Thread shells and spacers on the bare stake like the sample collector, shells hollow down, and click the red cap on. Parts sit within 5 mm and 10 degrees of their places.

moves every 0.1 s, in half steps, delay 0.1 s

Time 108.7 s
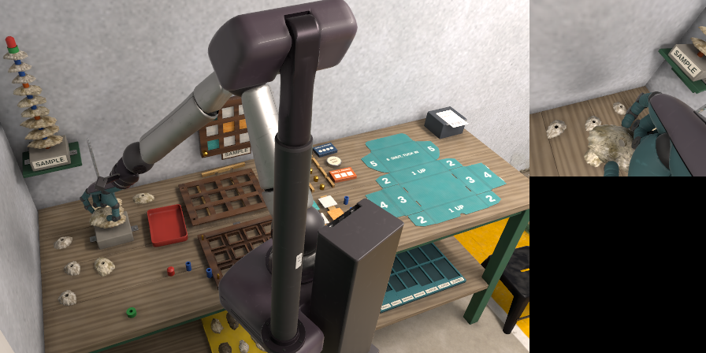C540 R391722478488597478413500550029t517518607i516578608m506545563r490543556l478542551e491617472

R462392568499546502500
R465396574499546502500e502484474
R466398577499546502500
R470400583499546502500
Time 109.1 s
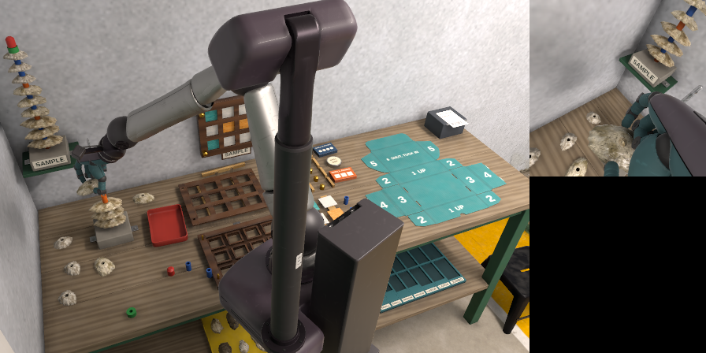C540 R385707489482597481428500569029t517518607i516578608m506545563r490543556l478542551e492614468

R472404587499544502500
R476410593499544502500
R480420599499544502500
R483442606499544502500
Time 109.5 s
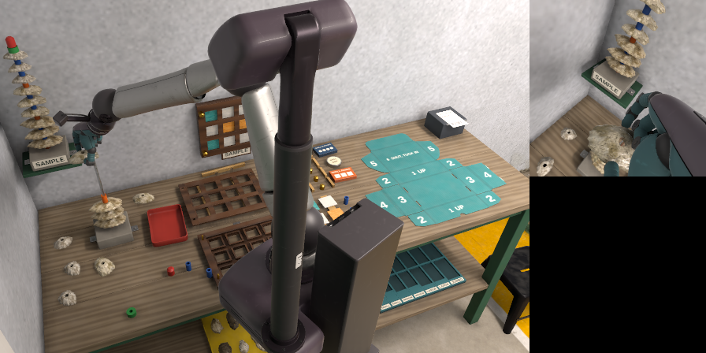C540 R380693503478596485446500584029t517518607i516578608m506545563r490543556l478542551e490614466

R488466606501544503500
R492502588502538501500
R497528564502532501500t499512496i503486495r500501499
R500542536500522500500
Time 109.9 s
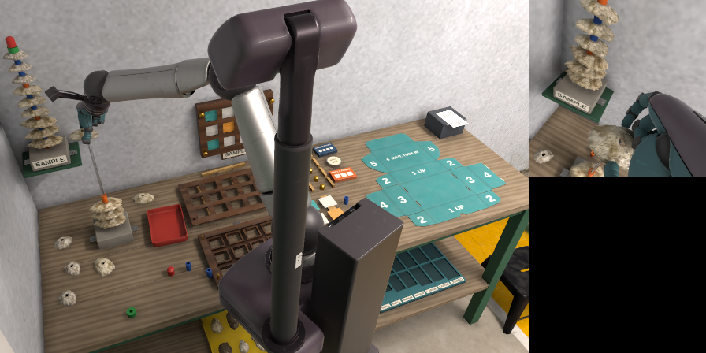C540 R378690518475596490465500594029t517518607i516578608m506545563r490543556l478542551e484618468

R503540517e480516508
R504528506e489510508
Re496506507
R504504500502502501500
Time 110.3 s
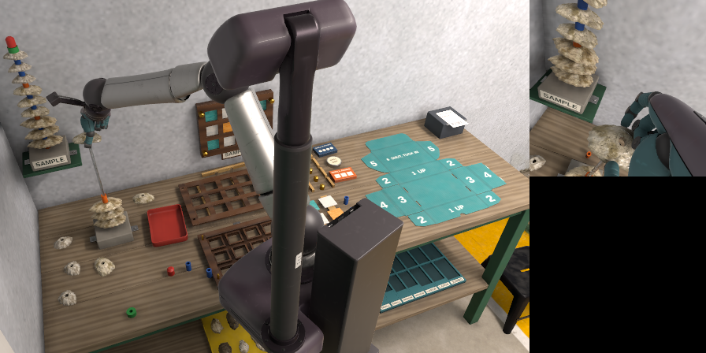C540 R377696520474596492470500595029t517518607i517578608m506545563r490543556l478542551e482620469

hold
hold
hold
hold
R504502502
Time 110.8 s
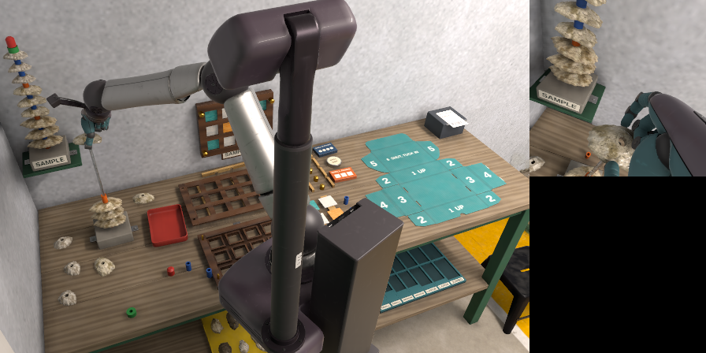C540 R378696520474596492471500596029t517518607i517578608m506545563r490543556l478542551e481620468

R504504502
R504508502
R503510499
R503510499
R503510499
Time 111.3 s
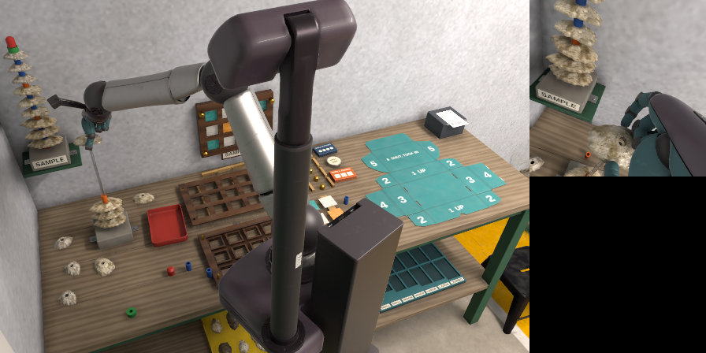C540 R378697520474596492471500596029t517518607i517578608m506545563r490543556l478542551e481620469

hold
hold
hold
hold
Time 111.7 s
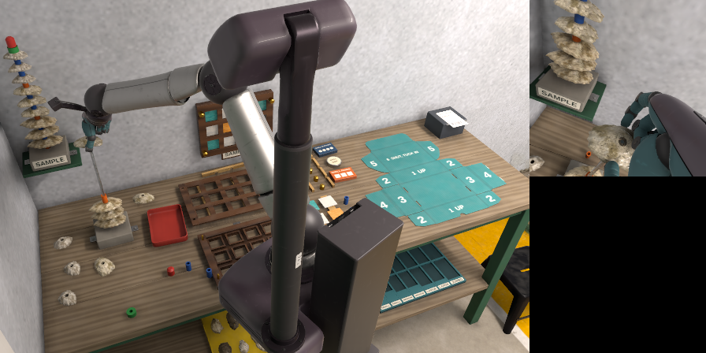C540 R378699520474596492471500596029t517518607i517578608m506545563r490543556l478542551e481620469

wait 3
R504498500
hold
hold
R504540500
R504582500
R505622498
R503634499
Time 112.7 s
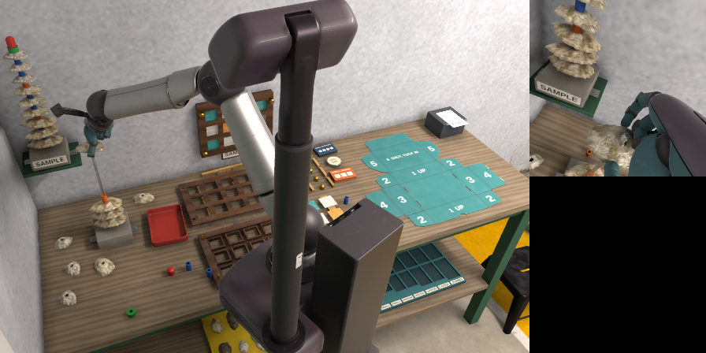C540 R378708520474596492471500596028t517518607i517578608m506545563r490543556l478542551e478622469

R504640497e445546511
R503640499
R504642497
R504638500
